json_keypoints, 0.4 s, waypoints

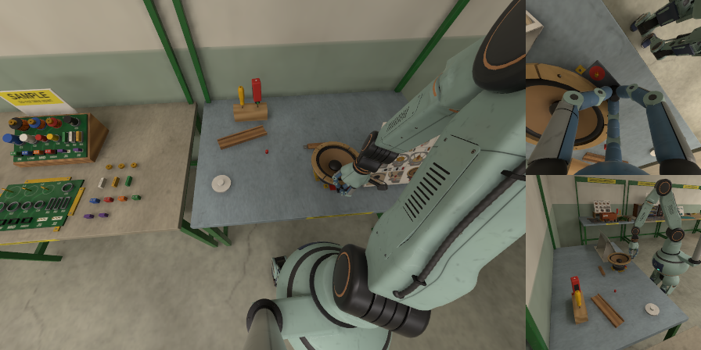R 292 -138 123, -1 2 -100, -31 95 2, 9, tips 0 -11 145, 11 7 145, -12 7 145. Base. Camera 33 204 751, 48 -5 -87, -10 -99 0
{"arm": {"points": [292.5, -139.5, 242.7, 296.1, -151.4, 122.4, 287.1, -123.6, 123.0], "thumb": [0.0, -10.8, 145.1], "index": [11.1, 7.2, 145.3], "middle": [-11.8, 7.1, 145.4]}, "base": [0.0, 0.0, 0.000]}

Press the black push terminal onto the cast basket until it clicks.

{"arm": {"points": [291.6, -139.4, 245.7, 293.5, -146.9, 125.5, 287.3, -127.9, 125.9], "thumb": [0.0, -7.0, 142.8], "index": [3.5, 4.1, 141.4], "middle": [-4.1, 4.1, 141.6]}, "base": [0.2, -0.2, 0.000]}
